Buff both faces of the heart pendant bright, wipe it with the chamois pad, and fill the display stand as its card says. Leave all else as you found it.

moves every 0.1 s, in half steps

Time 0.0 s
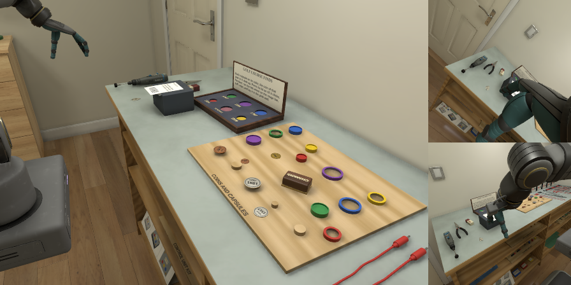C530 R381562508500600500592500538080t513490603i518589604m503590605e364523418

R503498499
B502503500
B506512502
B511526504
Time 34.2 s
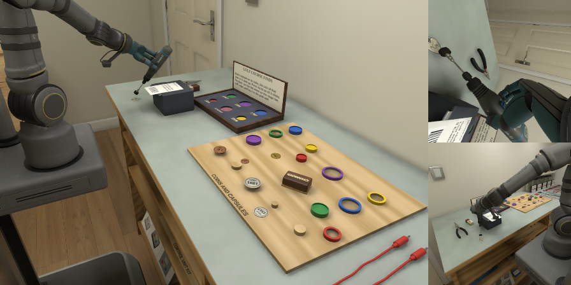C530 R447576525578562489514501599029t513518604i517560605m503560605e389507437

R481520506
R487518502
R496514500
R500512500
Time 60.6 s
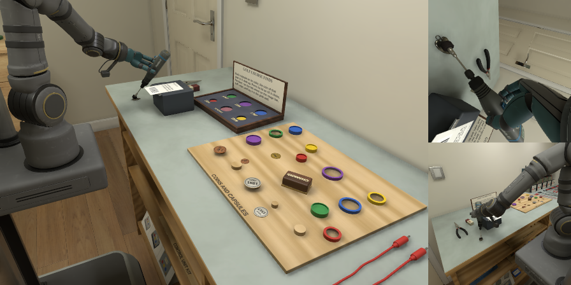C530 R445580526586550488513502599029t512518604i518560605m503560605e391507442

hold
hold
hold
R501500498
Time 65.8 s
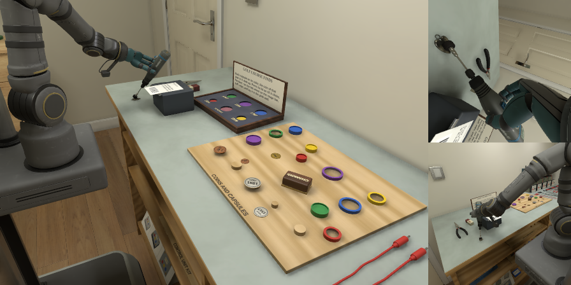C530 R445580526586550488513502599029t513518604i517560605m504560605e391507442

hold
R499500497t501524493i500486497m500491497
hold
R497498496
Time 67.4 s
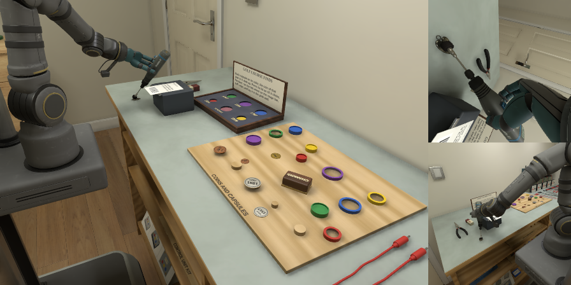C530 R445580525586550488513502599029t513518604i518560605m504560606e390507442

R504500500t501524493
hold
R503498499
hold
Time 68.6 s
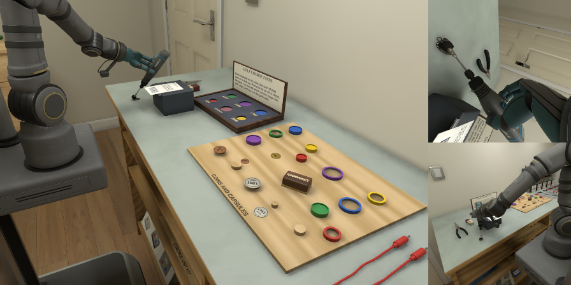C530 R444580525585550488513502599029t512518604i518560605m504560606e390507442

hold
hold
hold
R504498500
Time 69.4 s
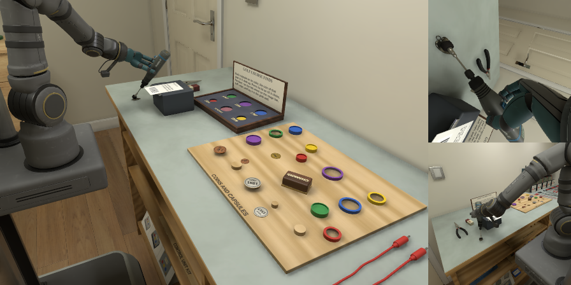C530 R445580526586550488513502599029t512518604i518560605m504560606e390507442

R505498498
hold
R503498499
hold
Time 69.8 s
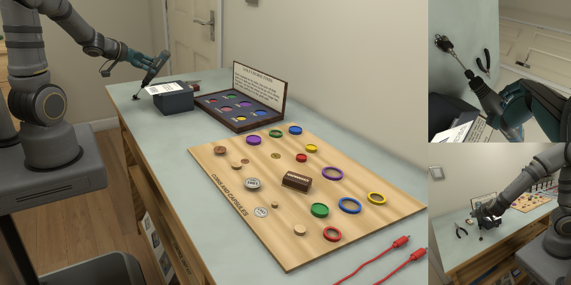C530 R445580526586550488513502599029t512518604i518560605m504560606e391507442

R500498500
R499498497
R497498496
R497498496
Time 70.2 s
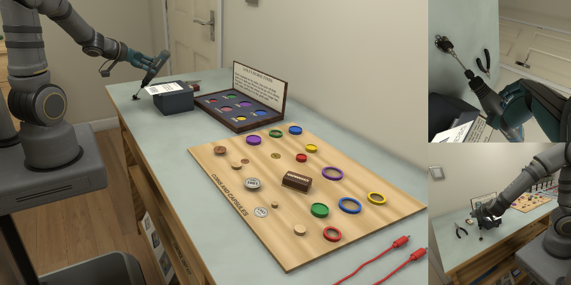C530 R445580525586550488513502599029t512518604i518560605m504560606e390507442

R496498498
R496498498
hold
R499500497
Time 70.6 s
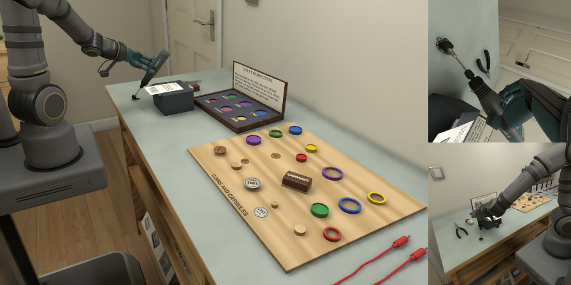C530 R444580525585550488513502599029t512518604i518560605m504560606e390507442

hold
hold
R503498499t502524493m500490496
R504498500
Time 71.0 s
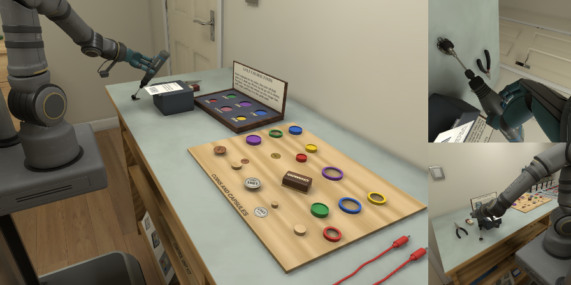C530 R444580525586550488513502599029t513518604i518560605m504560606e390507442

hold
R504498500
Rt502525492i500485496
hold
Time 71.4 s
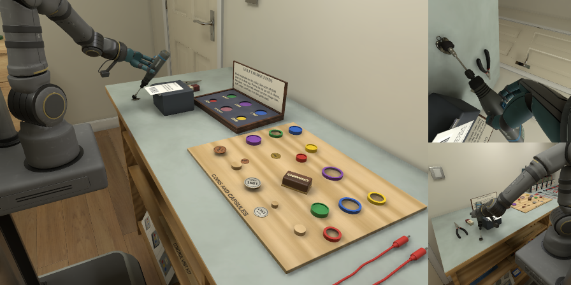C530 R445580525585550488513502599029t513518604i518560605m504560605e390507442

hold
Ri499485496
hold
hold
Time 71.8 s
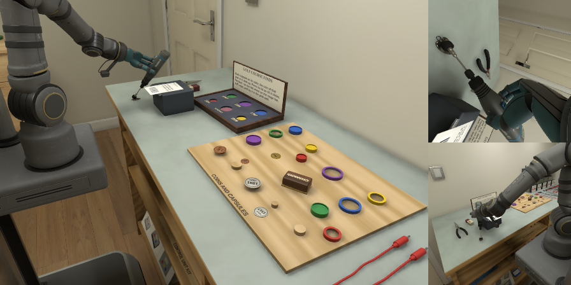C530 R445580525585550488513502599029t513518604i518560605m504560605e390507442

R504486497502502513500
R504476497505502525500
R504474497505500525500
R502482501
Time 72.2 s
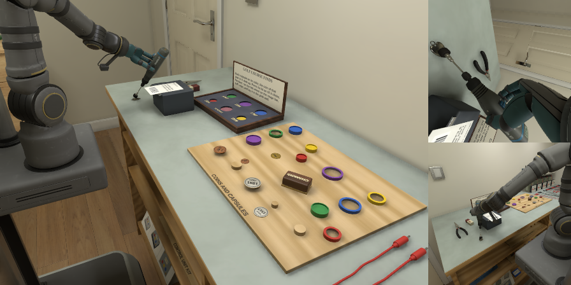C530 R445577525580559488514502599029t513518604i518560605m504560605e389507439

hold
R502496501501500503500
hold
hold
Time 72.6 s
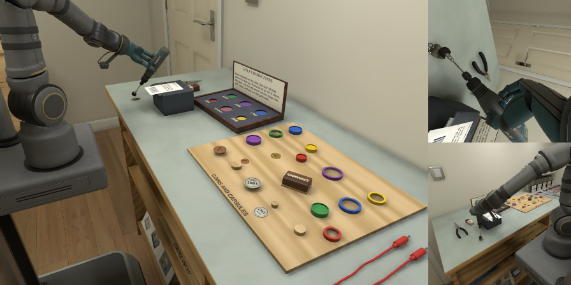C530 R445577525579561489513502599029t513518604i518560605m504560605e389507438

hold
R501498498
hold
hold
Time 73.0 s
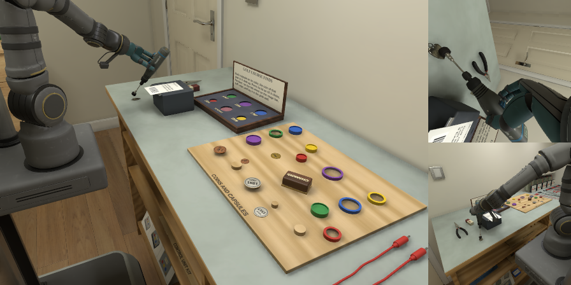C530 R445577525578561489513501599029t513518604i518560605m504560605e389507438

hold
R498490512498494512500
R492482527497486523500
R488480548495480534500
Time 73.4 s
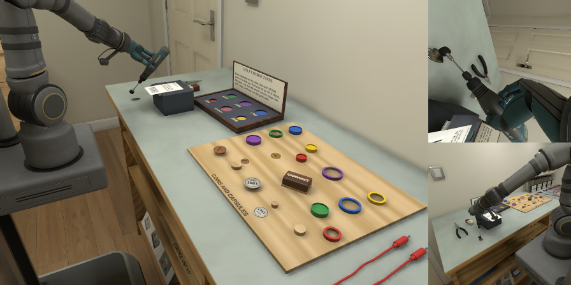C530 R444576528574566490509504599029t513518604i518560605m504560605e389507438

R483484561495476538500
R480494575494474540500
R475502584494474540500
R474512590496474541500
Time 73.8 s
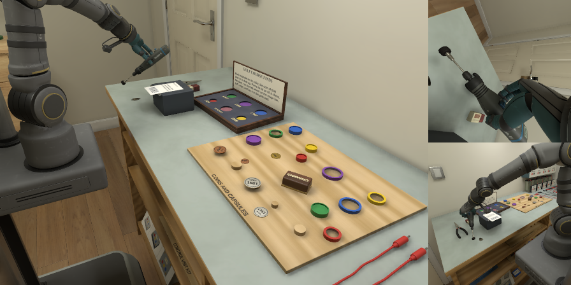C530 R440576540559580496495508600029t513518604i518560605m504560605e392508444

R472520594496474541500
R471530596496474541500
R471538596495474543500
R472548589495474543500
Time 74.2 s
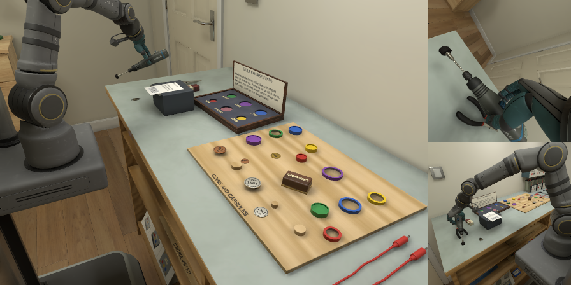C530 R435580553543590500482508598029t513518604i518560605m504560605e400512456

R475558584495474543500t500525493
R479568573495474543500
R484576564496474541500
R489576546497476539500
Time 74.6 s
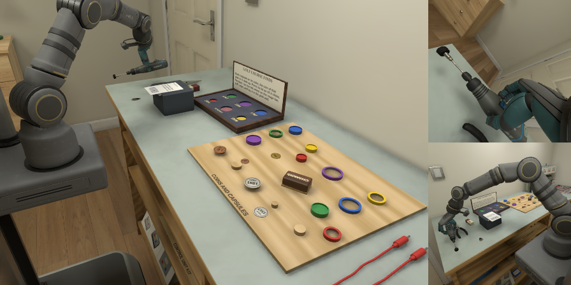C530 R431590566521598502467506594029t512518604i518560605m504560605e412522469

R494574531497478535500t502523493i499486496m500491497
R498560517496484528500
R501546507497488519500t502522494i499487497
R499532502499494511500t502523493m501491497
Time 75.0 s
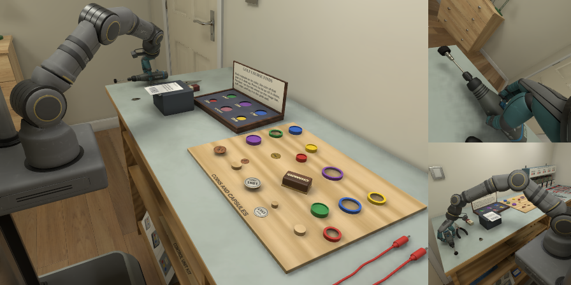C530 R429602571503600501456501590029t512518604i517560605m503560605e421533475

R501522498i500486496
R499516497
R499510497
hold
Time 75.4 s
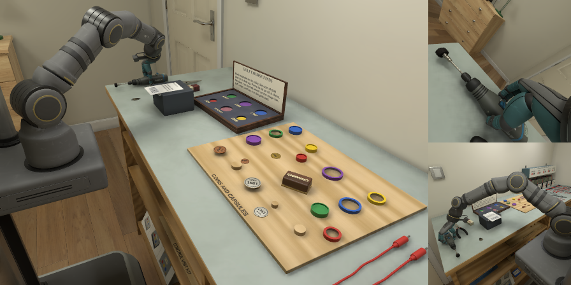C530 R429605571502600501455500590029t512518604i518560605m504560605e422535476

hold
hold
Rt502524493
R501500498t501514497i500492498m500495498
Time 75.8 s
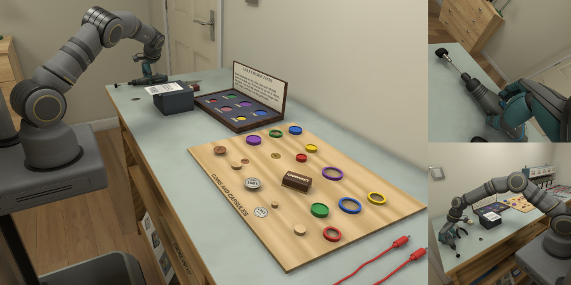C530 R429605571502600501455500590029t512518604i518560605m504560605e422535476

Rt500501500i500499500m500499500
Rt500499500i500501500m500501500
Rt500499500i500501500m500501500
Rt500499500i500502500m500502500
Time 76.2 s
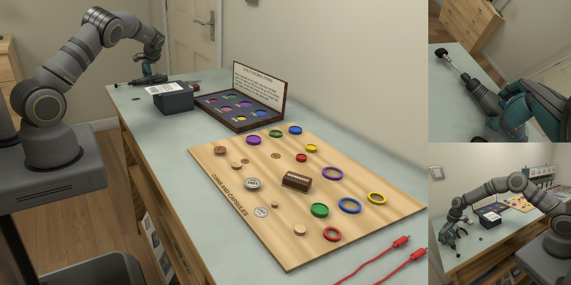C530 R429605571502600501456500590034t512515605i518561605m504562605e422535476

Rt500498500i500503500m500503500
Rt501495500i500505500m500505500
Rt501497500i500504500m500503500
Ri500502500
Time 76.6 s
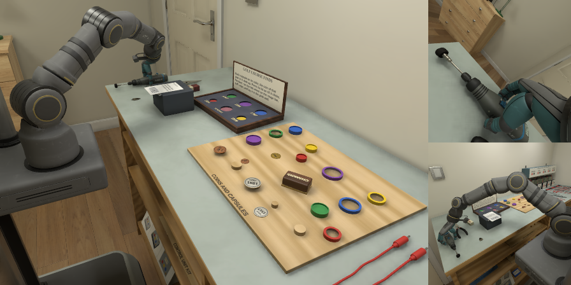C530 R429605571502600501455500590041t512512605i518566606m504566605e422535476

hold
R501492498
R501482498t500501500
R501462498m499500500
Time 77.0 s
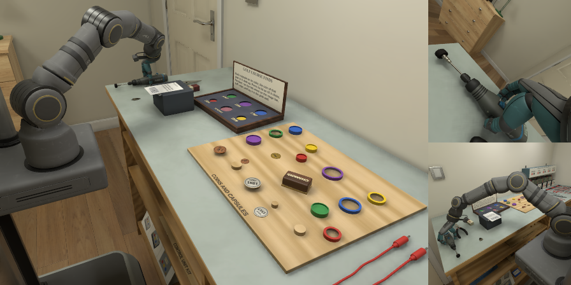C530 R429604571502600501456500590041t513512605i518566606m504566605e422535476

R501440498
R501434498
R501450498
hold
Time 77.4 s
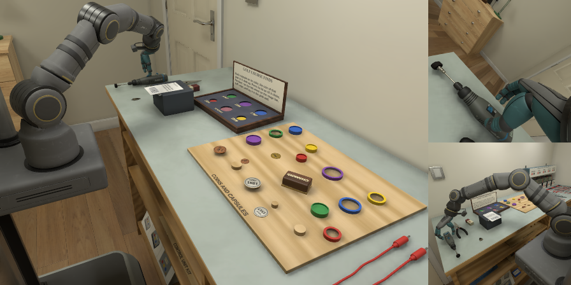C530 R429595571502600501455500590040t513513605i518566606m503566605e421532474

hold
hold
hold
hold
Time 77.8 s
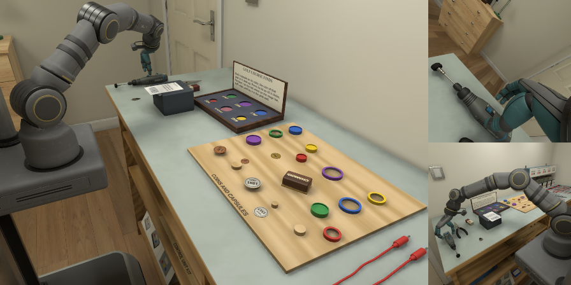C530 R429595571502600501455500590040t513513605i518566606m503566605e420532474

Rt500499500i500501500
Rt500496501i499505501m500493497
Rt500488501i497514501m501478485
Rt500481499i496519499m502472468
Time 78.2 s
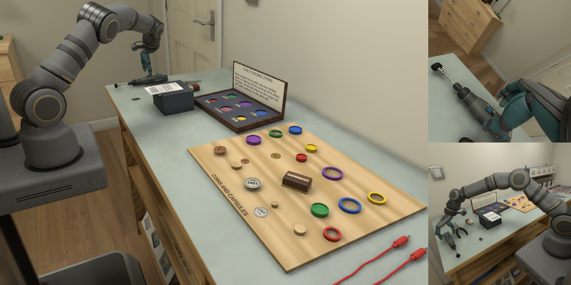C530 R429595571502600501455500590045t513505606i516576607m504551597e421532474

Rt500481498i496517497m502479464
Rm501493476
Rm500498490
Rm500499495
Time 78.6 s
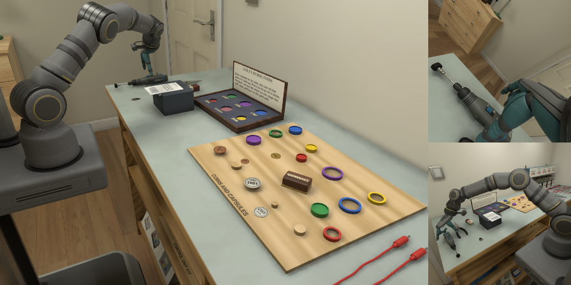C530 R429595571502600501455500590060t512490603i513589604m505537567e421532474

Rm500499496
hold
hold
R503490499499514502500
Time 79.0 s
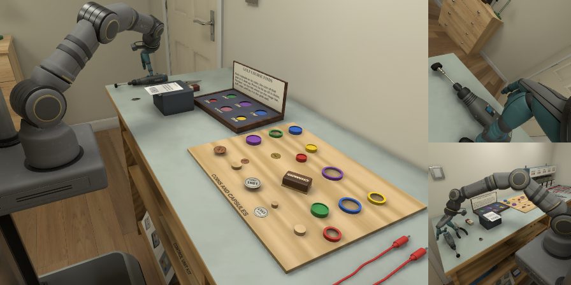C530 R429595571502600501455500590060t512489603i513589604m505536563e421532474

R506484501497530501500
R508480502496544503500
R510482503496550503500
R510486503496552503500
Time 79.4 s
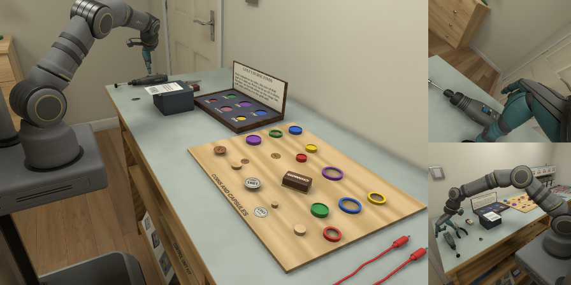C530 R430592571501600498477502597060t512489603i513589604m505536563e417529474

R512490504495552502500
R512492504495552502500
R513492505495552502500
R513494505496552503500
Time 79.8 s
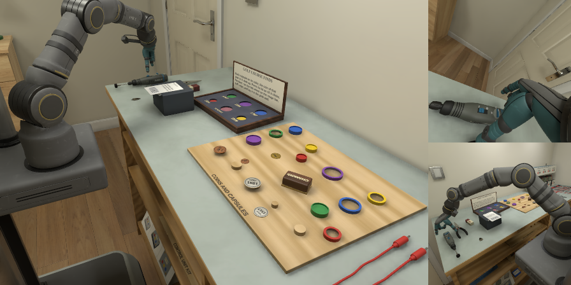C530 R432591572498600495505505600060t512489603i513589604m505536563e411526475

R513494505496552503500
R513496505496552503500
R513496505496552503500
R514498503495552502500
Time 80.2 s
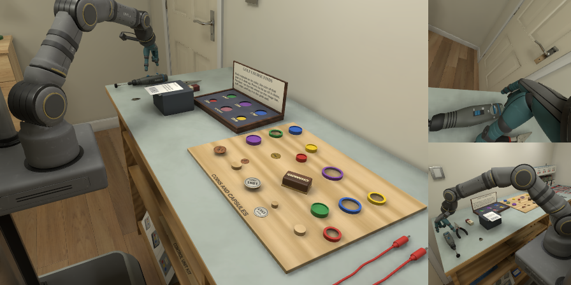C530 R434591573496600494530507595060t512489603i513589604m505536563e406526477

R514498503495552502500
R513500505495554502500
R513502505496554503500
R513502505496554503500
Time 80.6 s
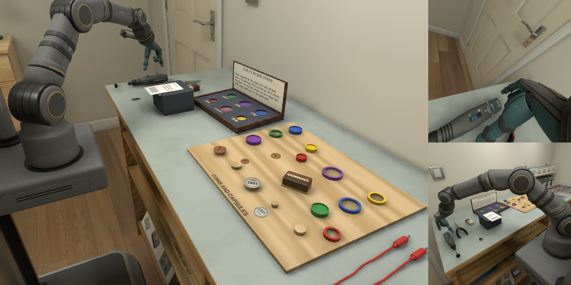C530 R436591574492599493559511580060t512489603i513589604m505536563e401528481

R512502502496552503500
R511502501495552502500
R508504502495552502500
R506506501495552502500
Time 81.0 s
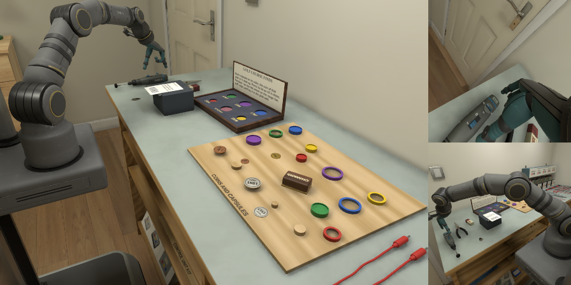C530 R437592574489599493579514560060t512489603i513589604m505536563e398533485

R504506500496550503500
R503504499497536501500
hold
hold
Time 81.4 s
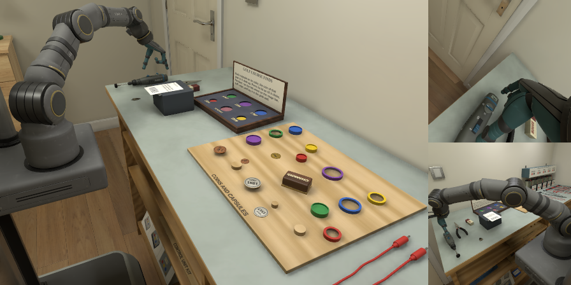C530 R437592575487599494589515544060t512489603i513589604m505536563e397538489

R502498496500502500500
hold
hold
hold
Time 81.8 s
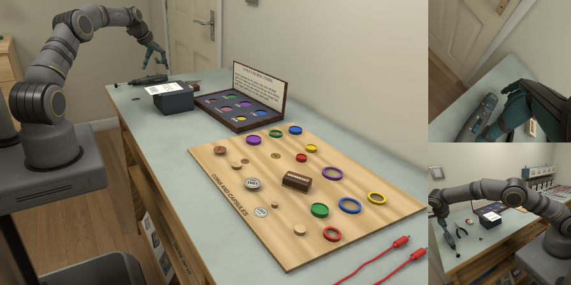C530 R437592574487599494589515543060t512489603i513589604m505536563e397538489

hold
hold
hold
hold
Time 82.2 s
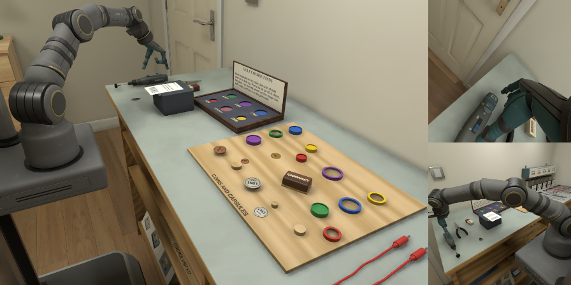C530 R437592574487599494589515543060t512489603i513589604m505536563e397538489

R502520501
R502538501499502502500
R502546501
R503538499
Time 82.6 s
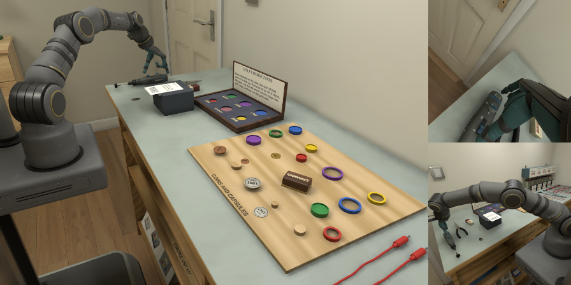C530 R437598575486599493589516542060t512489603i513589604m505536563e397539489

R503522499
R501514498
R501506498
hold
